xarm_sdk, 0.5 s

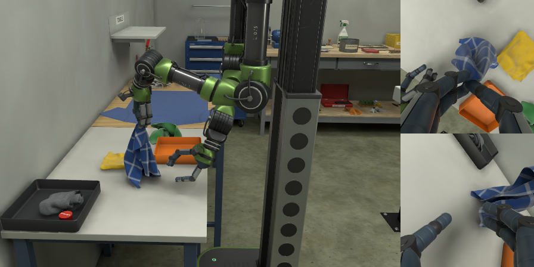R 310 137 81, 85 0 -53, 44 -57 70, 44, tips 0 -31 145, 12 30 147, -12 30 147. L 432 72 233, 0 0 -100, 62 -79 0, 0, tips 0 6 146, 12 -5 148, -12 -3 147. Base. Camera 221 1305 686, 0 -93 -37, -100 -1 1
right.set_servo_cartesian([310.2, 137.3, 80.7, 127.4, -28.6, 69.7])
right.set_gripper_position(296)
right.move_thumb(0.0, -31.1, 145.4)
right.move_index(11.5, 30.0, 146.8)
right.move_middle(-11.5, 29.6, 146.6)
left.set_servo_cartesian([432.3, 72.3, 233.3, 179.9, 0.3, 38.2])
left.set_gripper_position(0)
left.move_thumb(0.0, 6.1, 145.6)
left.move_index(11.5, -4.6, 147.9)
left.move_middle(-11.5, -3.4, 147.0)
base.move(0.0, 0.0, 0.0)

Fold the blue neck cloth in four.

right.set_servo_cartesian([314.3, 149.5, 76.6, 122.0, -11.7, 83.0])
right.set_gripper_position(295)
right.move_thumb(0.0, -31.2, 145.3)
right.move_index(11.5, 29.6, 146.7)
right.move_middle(-11.5, 29.8, 146.6)
left.set_servo_cartesian([413.2, 75.7, 238.0, 180.0, 0.3, 39.8])
left.move_thumb(0.0, -16.2, 133.1)
left.move_index(11.5, 15.7, 137.2)
left.move_middle(-11.5, 14.2, 137.6)
base.move(-0.1, 0.0, 0.0)
